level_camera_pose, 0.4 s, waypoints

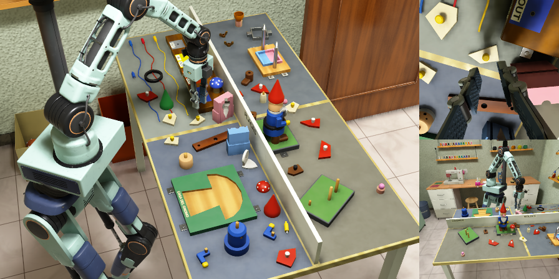R -58 1336 1599, 0 100 -1, 65 1 76, 28. Base. Camera 1441, -1 69 72, 100 2 0
R485834650500600499565501576028 B500500500

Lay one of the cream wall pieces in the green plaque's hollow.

R484851650500600499578501563028
